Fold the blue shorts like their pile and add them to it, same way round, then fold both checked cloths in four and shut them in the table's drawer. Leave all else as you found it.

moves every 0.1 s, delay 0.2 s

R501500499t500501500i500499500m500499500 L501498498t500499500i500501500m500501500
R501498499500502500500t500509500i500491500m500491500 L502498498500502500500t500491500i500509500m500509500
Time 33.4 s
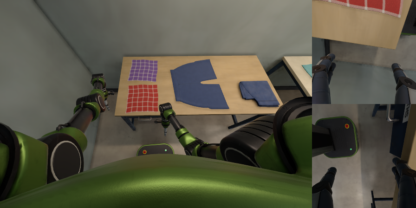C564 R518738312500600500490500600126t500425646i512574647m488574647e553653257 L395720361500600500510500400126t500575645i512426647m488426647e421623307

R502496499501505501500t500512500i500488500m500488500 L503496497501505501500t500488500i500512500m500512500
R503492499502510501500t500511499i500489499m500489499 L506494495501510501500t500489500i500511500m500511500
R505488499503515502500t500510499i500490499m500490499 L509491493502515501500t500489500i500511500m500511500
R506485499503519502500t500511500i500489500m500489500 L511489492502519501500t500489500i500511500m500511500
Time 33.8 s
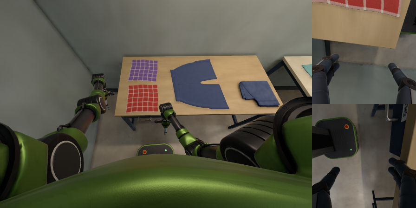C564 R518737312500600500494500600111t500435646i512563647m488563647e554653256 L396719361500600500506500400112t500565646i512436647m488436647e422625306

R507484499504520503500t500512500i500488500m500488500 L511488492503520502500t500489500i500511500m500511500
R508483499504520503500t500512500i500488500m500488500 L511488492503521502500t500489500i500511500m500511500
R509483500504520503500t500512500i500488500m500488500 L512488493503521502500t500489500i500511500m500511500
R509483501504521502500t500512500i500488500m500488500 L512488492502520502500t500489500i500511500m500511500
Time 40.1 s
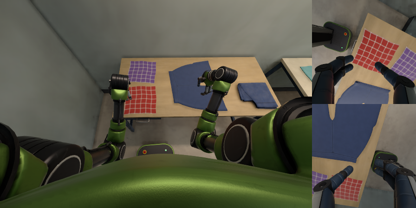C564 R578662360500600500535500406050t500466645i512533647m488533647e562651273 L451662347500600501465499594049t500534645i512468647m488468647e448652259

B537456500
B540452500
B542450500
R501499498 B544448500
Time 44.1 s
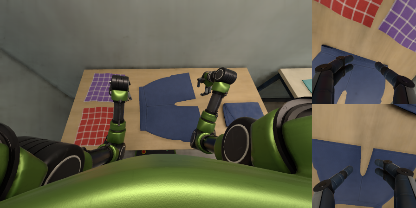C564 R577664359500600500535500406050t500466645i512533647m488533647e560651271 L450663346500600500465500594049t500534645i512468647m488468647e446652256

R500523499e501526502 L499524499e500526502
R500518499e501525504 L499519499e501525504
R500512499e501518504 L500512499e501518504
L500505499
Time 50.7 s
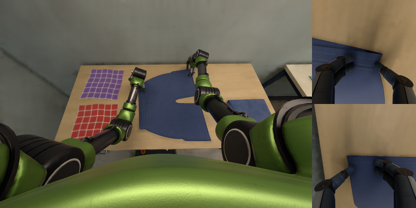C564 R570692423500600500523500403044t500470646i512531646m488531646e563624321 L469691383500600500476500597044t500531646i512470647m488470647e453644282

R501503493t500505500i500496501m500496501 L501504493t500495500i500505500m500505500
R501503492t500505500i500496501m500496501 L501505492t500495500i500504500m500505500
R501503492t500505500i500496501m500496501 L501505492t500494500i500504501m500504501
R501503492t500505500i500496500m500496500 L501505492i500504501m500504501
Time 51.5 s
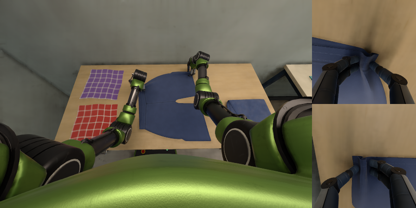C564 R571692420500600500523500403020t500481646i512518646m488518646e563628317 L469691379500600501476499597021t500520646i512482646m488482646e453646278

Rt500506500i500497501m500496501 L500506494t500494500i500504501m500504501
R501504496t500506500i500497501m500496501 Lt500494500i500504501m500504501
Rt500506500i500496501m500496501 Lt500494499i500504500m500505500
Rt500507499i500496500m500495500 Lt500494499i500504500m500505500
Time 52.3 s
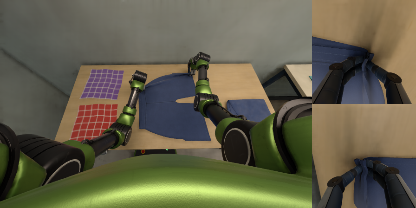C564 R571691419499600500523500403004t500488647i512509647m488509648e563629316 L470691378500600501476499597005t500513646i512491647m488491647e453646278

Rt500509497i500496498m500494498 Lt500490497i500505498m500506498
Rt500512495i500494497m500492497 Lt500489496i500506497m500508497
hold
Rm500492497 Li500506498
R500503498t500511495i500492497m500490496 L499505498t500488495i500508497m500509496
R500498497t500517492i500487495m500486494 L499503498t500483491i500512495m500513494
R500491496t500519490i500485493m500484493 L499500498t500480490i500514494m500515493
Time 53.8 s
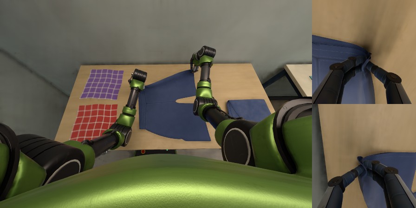C564 R572673412500600500523500403000t500492645i512507646m488508647e563633310 L470685375500600500476500597001t500510645i512492646m488492646e453646276

R500467477 L500488494
R500468475 L500488493
R501469473 L500489492
R501471472 L500489492
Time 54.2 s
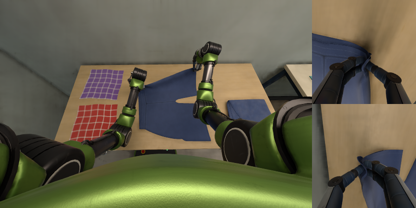C564 R572663405500600500523500403000t500492645i512507646m488508647e563635307 L470681374500600500476500597001t500510645i512492646m488492646e453647275

R502474470 L500490492
R502476468 L500490492
R502478466 L500490492
R502480466 L500490491
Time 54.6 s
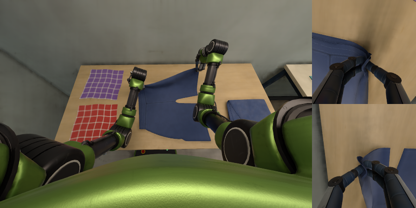C564 R573652394500600500523501403000t500492645i512507646m488508647e563638302 L471678371500600500476500597001t500510645i512492646m488492646e453647274

R502483467 L500492491
R501485469 L500493492
R501489475 L500495494
R501492482 L500496495
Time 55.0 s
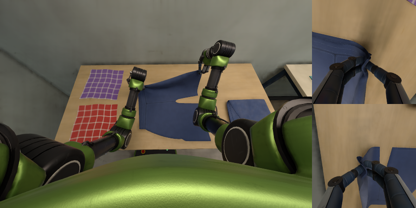C564 R574646383500600500523501403000t500492645i512507646m488508647e564641297 L471675369500600500476500597001t500510645i512492646m488492646e453648273

R500496489
hold
hold
hold
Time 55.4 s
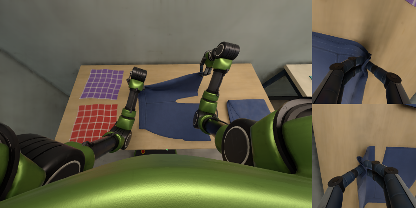C564 R574644378500600500523500403000t500492645i512507646m488508647e564642295 L471674368500600500476500597001t500510645i512492646m488492646e453648272

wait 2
B499500500
B492500500
B479500500
B465500500
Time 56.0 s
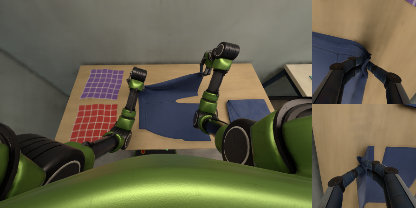C564 R575645378500600499523500403000t500492645i512507646m488508647e564642294 L471674367500600500476500597001t500510645i512492646m488492646e453648271

B453500500
B445500500
B441500500
B443500501
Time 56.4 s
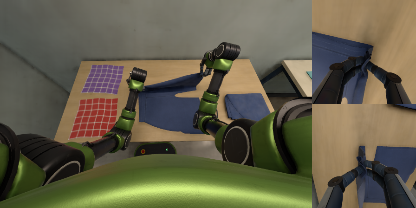C564 R575644377500600500523500403000t500492645i512507646m488508647e564643294 L471674367500600500476500597001t500510645i512492646m488492646e453648271

B448500501
B458500500
B470500500
B485500500
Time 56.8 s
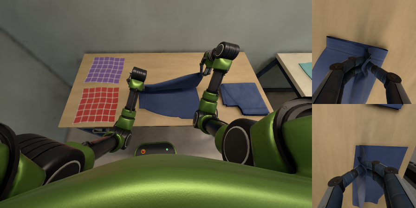C564 R574644379500600500523500403000t500492645i512507646m488508647e563642299 L471674368500600500476500597001t500510645i512492646m488492646e453648276

L499501502
hold
hold
hold
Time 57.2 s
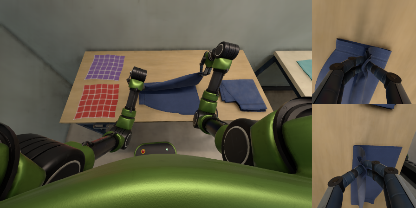C564 R574644379500600500523500403000t500492645i512507646m488508647e564642296 L471674368500600500476500597001t500510645i512492646m488492646e453648273

hold
hold
hold
hold
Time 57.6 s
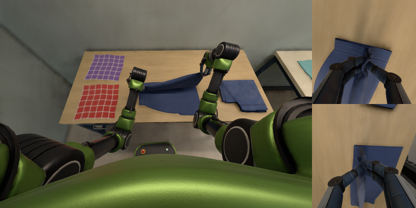C564 R574644378500600500523500403000t500492645i512507646m488508647e564642296 L471674368500600500476500597001t500510645i512492646m488492646e453648273

hold
hold
hold
hold
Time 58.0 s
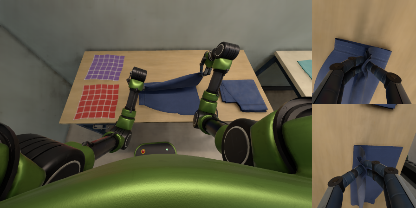C564 R574644378500600500523500403000t500492645i512507646m488508647e564642295 L471674368500600500476500597001t500510645i512492646m488492646e453648272

R499499498
R500503494 L500501498
R501507489 L500503497
R502513481500501500500 L500505494500501500500
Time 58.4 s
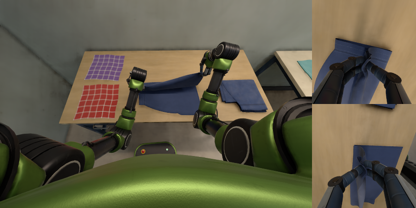C564 R574645378500600500523500403000t500492645i512507646m488508647e564643295 L471674368500600500476500597001t500510645i512492646m488492646e453648272

R503518474 L500506492500502500500
R503522470500502500500 L501507491
R504524469 L501507491500502500500
R503526470 L501508491
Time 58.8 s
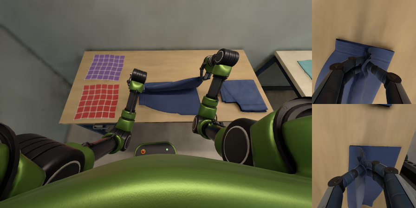C564 R576651370500600500522500402000t500492645i512507646m488508647e563647286 L472676366500600500478500597001t500510645i512492646m488492646e452648270

R503526471500501499500 L500509492500502500500
R503527472 L500509493
R503527472 L500508493
R503528473500501500500 L500508492
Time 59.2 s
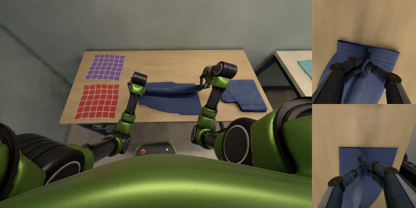C564 R577660360500600500521500402000t500492645i512507646m488508647e560650273 L472679363500600500480500598001t500510645i512492646m488492646e452649267

R503528473 L500508493
R503529474 L501508494
R502530475 L501508494
R502531476 L500508494
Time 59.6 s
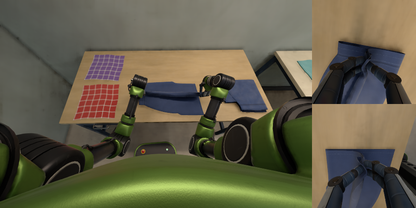C564 R579670352500600500520500402000t500492645i512507646m488508647e557652261 L472682361500600500480500598001t500510645i512492646m488492646e451650265

R502531476 L500508494
R502529478 L500508494
R502526480 L500507495
R502521485 L499506496
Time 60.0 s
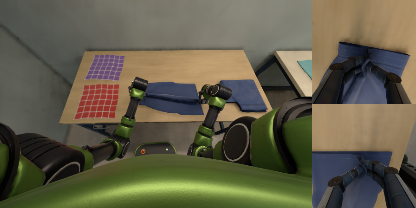C564 R580681344500600500520500402000t500492645i512507646m488508647e553653250 L473685360500600500480500598001t500510645i512492646m488492646e451651263

R501515489
R501508493 L499502498
hold
hold
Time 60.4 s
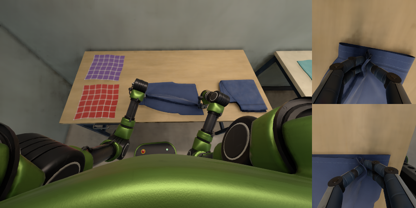C564 R580687340500600500520500402000t500492645i512507646m488508647e551652245 L473687359500600500480500598001t500510645i512492646m488492646e450651262

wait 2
R500499496t500517491i500487494 L500499496t500482491i500513494m500514494
R500499493t500505496i500499498m500497497 L500499493t500494496i500501498m500502498
R501499488t500480502i500521502m500520501 L500498488t500518501i500479502m500480502
R501499484t500466502i500531502m500531501 L500498484t500534501i500469502m500469501
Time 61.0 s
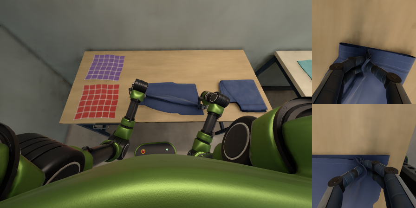C564 R580688339500600500520500402000t500492645i512508646m488508647e550652245 L473687358500600500480500598001t500510645i512492646m488492646e450651261

R501499481t500466501i500529501m500536500 L501497482t500535501i500472502m500471501
R501498481t500476499i500523499m500524499 L501498481500501500500i500477499m500477499
R501498481t500489499m500512499 L502498481t500509499
R502498482 L501498482
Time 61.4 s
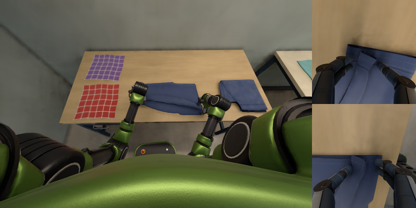C564 R581688333500600500520500402066t500457646i512539647m488542647e548651240 L473687352500600500480500598066t500545646i512461648m488461648e449652256

R501499485 L501498485
R501499489 L500498489
hold
L500500497
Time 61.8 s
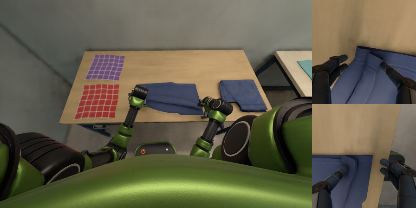C564 R582687328500600500520500402076t500453646i512546647m488546647e545651237 L474686347500600500481500598076t500547645i512454647m488454647e448652252

hold
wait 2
R500500496 L500499496
R500500493 L500499494
R500500489 L500500490
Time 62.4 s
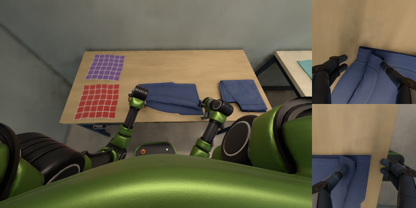C564 R582687327500600500520500402076t500453646i512546647m488546647e545650236 L474686347500600500481500598076t500547645i512454647m488454647e448652251

R500500486 L501500487
R501501484 L501500484
R501501483501500500500 L501500483
R501501483 L501500483
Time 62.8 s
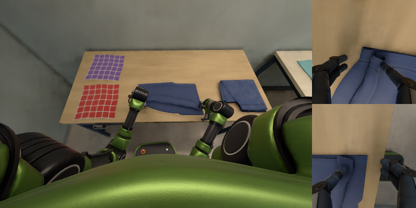C564 R582687324500600500520500402076t500453646i512546647m488546647e542650233 L474686343500600500481500598076t500547645i512454647m488454647e446653248

R501500485 L501500483
R501500489 L501500484
L501500484500499499500
L500500489
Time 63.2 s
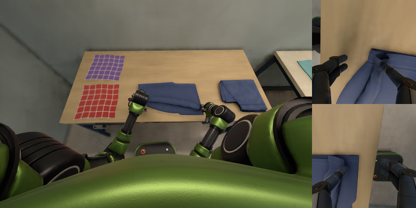C564 R583688319500600501520501402076t500453646i512546647m488546647e538648231 L475686338500600500481500598076t500547645i512454647m488454647e445653244

L500499494
L500500497500500500500
hold
hold
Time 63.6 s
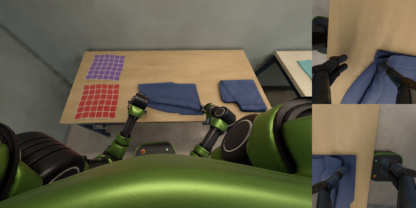C564 R583688318500600501520501402076t500453646i512546647m488546647e538648231 L475686335501600500480500598076t500547645i512454647m488454647e444653241

R499495500 L501499493
R498489502499500500500 L502497488
R494480507497500499500 L505491485497500501500
R490475512494500499500 L509484487495500501500
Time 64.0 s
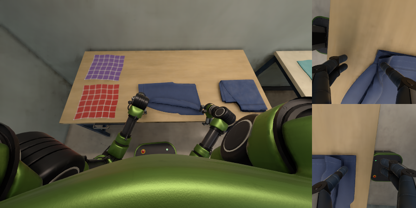C564 R583687318500600501520501402076t500453646i512546647m488546647e538648231 L476686333500600500480500598076t500547645i512454647m488454647e443653240

R485475519491499499500 L517478494492500500500
R482480523490499500500 L525476500490499499500
R480487526489499500500 L531481506489499499500
R480492528490499500500 L535488510489499500500
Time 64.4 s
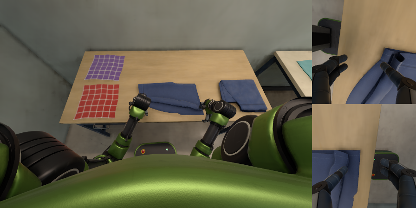C564 R579679323502600493520493402076t500453646i512546647m488546647e547651238 L480681330500600494480506598076t500547645i512454647m488454647e446653246

R482496527492499500500 L535494515491499500500
R485498525495499500500 L533497520494499499500
R488499522496499500500 L531498524496499499500
R489499521497500500500 L529499526497499499500
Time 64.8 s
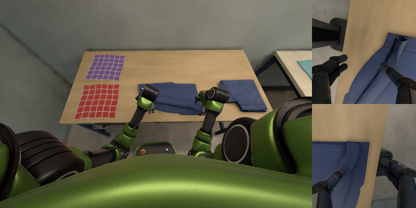C564 R572677332502598481522481404076t500453646i512546647m488546647e553653250 L491677334501598482479518596076t500547645i512454647m488454647e454651260

R489499521497500500500 L529500528497499500500
R489500520497500500500 L528501528496500500500
R489502520496499500500 L527502528496500500500
R490506518495499500500 L525505526496499499500
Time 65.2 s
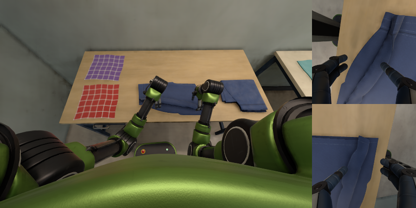C564 R568677339503597477522477405076t500453646i512546647m488546647e555653259 L502677343501597477478522595076t500547645i512454647m488454647e463647272

R491514513 L519514518
R494521507 L512521510
R496522502 L505522503
R498518499 L501517501
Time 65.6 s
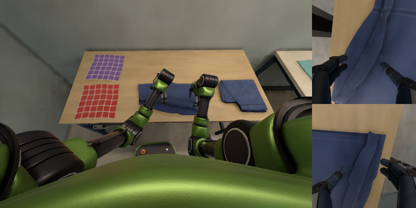C564 R565679345503596472523472407076t500453646i512546647m488546647e556652264 L509679351502596473477527594076t500547645i512454647m488454647e467642279

R499510499 L499510500
R499505499 L499505499500500500500
hold
hold
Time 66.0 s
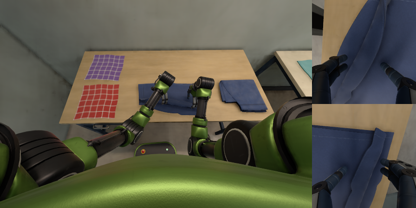C564 R564686346503596472523472407076t500453646i512546647m488546647e555652263 L511686353502596473477527594076t500547645i512454647m488454647e468642280

hold
hold
hold
R500498496 L499499497
R500498493 L500499493
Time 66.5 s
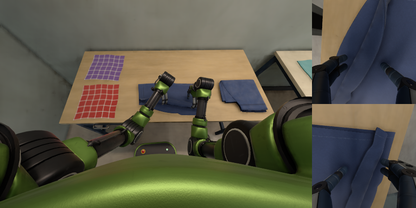C564 R564686345503596472523472407076t500453646i512546647m488546647e555652262 L511686352502596473477527593076t500547645i512454647m488454647e468642279

R500498487 L500499487500500499500
R500498482 L501498482
R501498479 L501498479
R501498479 L501498478
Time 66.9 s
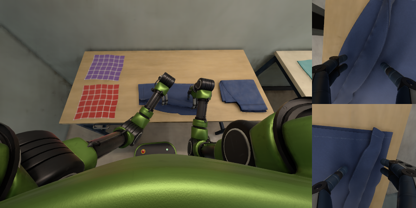C564 R564686343503596472523473407076t500453646i512546647m488546647e555652260 L511686350502596473477527593076t500547645i512454647m488454647e467643278

R501498480 L500499478
R501498480 L500499478
R500498480 L501499478
R500499480 L501499479
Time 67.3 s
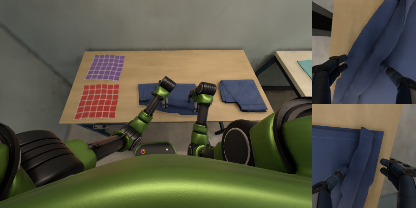C564 R565686335503596472523473407076t500453646i512546647m488546647e554653253 L512686342503596473477527594076t500547645i512454647m488454647e465646272

R501499480 L501499479
R501499481 L501499478
R501499480 L501499478
R501499480 L501500478
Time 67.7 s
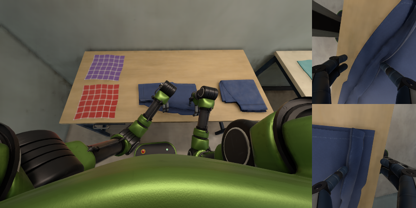C564 R566685329503596473523473407076t500453646i512546647m488546647e553652246 L513686335503596473477527594076t500547645i512454647m488454647e463648267

R501500480 L500500478
R501500480 L500499479
R501500480 L500500479
R501500480 L502500479
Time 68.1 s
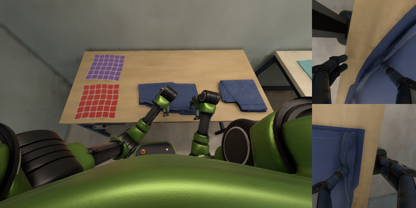C564 R567685322503596473523473407076t500453646i512546647m488546647e551652240 L513686327503596473477527594076t500547645i512454647m488454647e461649263

R501500480 L501501478500500500500
R500500480500500500500 L501500479
R500500481 L501500480
R500500483 L501500482
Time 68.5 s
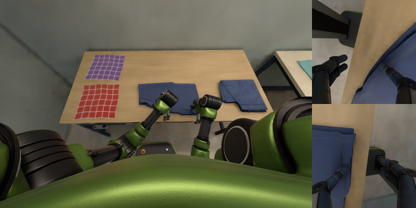C564 R567686315503596473523473406076t500453646i512546647m488546647e549650233 L514686320503596473477527594076t500547645i512454647m488454647e459650259

R501500486 L501500485
R501500490 L500500489
R500500494
hold
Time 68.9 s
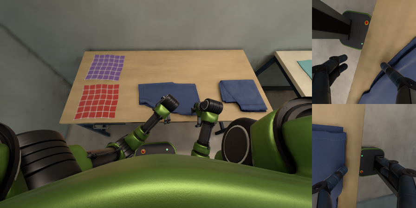C564 R568686311503596473523473406076t500453646i512546647m488546647e547649229 L514686315503596473477527594076t500547645i512454647m488454647e457651256

hold
hold
R500498499 L500498499
R500493499e500493500 L499493499e500494500
R500485499e500485500 L499486499e499486499
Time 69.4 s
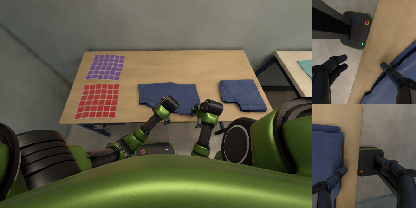C564 R568686310503596473523473406076t500453646i512546647m488546647e547649228 L514686314503596473477527594076t500547645i512454647m488454647e457651256

R499477499e500478500 L499477499e500478500
R499470499e500475501 L500471498e501475500
R499468499e500475501 L500468499e501474501
R500470499e500475501 L500470499e501474501
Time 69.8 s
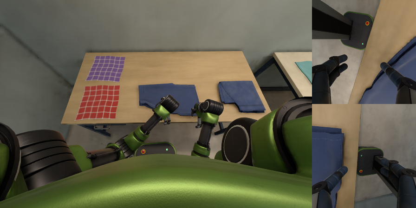C564 R568685310503596473523473406076t500453646i512546647m488546647e547649229 L514685314503596473477527594076t500547645i512454647m488454647e457651256

R499473499e500475500 L499473499e500475500
R499475499e500475500 L499474499e500475500
R499475499e500475500 L499475499e500475500
R500475499e500475500 L500475499e500475500
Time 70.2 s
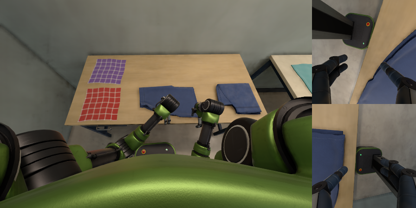C564 R568684310503596473523473406076t500453646i512546647m488546647e547649229 L514684314503596473477527594076t500547645i512454647m488454647e457651256

R500475499e500475500 L500475499e500475500
R500475499e500475500 L500475499e500475500
R499475499e500475499 L499475499e500475500
R499477499e500474499 L499477499e499475499
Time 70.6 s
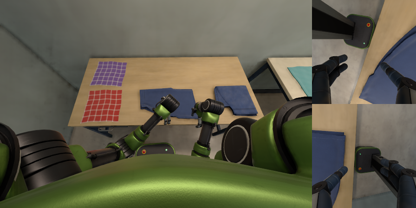C564 R568684310503596473523473406076t500453646i512546647m488546647e547649229 L515684314503596473477527594076t500547645i512454647m488454647e457651256

R499482499e499474498 L499482499e498476498
R499489498
hold
hold
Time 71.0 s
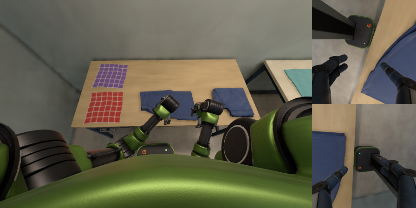C564 R568686310503596472523473407076t500453646i512546647m488546647e547649228 L515686314503596473477527594076t500547645i512454647m488454647e457651256

L500498499
R500499500
hold
R499499500t500503500i500497500m500497500 L498499499t500496500i500504500m500503500
